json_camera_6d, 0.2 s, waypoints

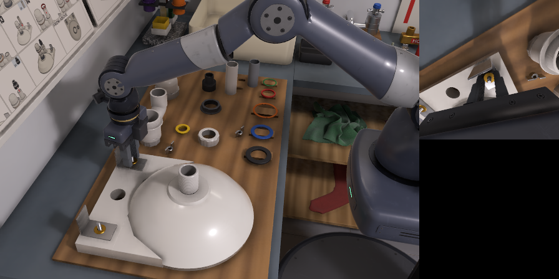R -187 42 982, -2 76 65, 38 -60 70, 22. Base. Camera 1494, 2 -76 -65
{"arm": {"position": [-0.187, 0.042, 0.982], "rotation": [-0.925, -0.259, 0.279, 0.381, -0.600, 0.703], "gripper": 0.022}, "base": [0.000, 0.000, 0.000]}

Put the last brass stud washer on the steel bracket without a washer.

{"arm": {"position": [-0.186, 0.047, 0.986], "rotation": [-0.925, -0.260, 0.278, 0.381, -0.600, 0.704], "gripper": 0.031}, "base": [0.000, 0.000, 0.000]}
